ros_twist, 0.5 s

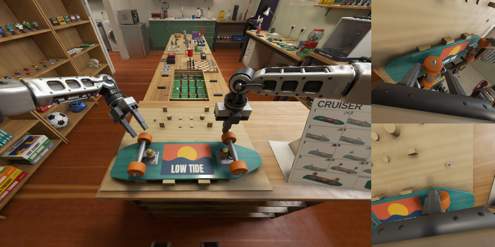R 453 -160 102, 0 0 -100, 0 -100 0, 0. L 444 182 109, -48 -56 -67, -2 -77 64, 63. Base. Head 0 45. Camera 121 0 472, 71 0 -71, 0 -100 0

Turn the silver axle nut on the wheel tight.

right_twist: {linear: {x: 0.001, y: -0.035, z: -0.005}, angular: {x: 0.00, y: 0.00, z: 0.00}}
right_gripper: {position: 0.000}
left_twist: {linear: {x: 0.000, y: 0.000, z: 0.000}, angular: {x: 0.00, y: 0.00, z: 0.00}}
left_gripper: {position: 0.063}
cmd_vel: {linear: {x: 0.000, y: 0.000}, angular: {z: 0.000}}
head: {pan: 0.00, tilt: 0.00}
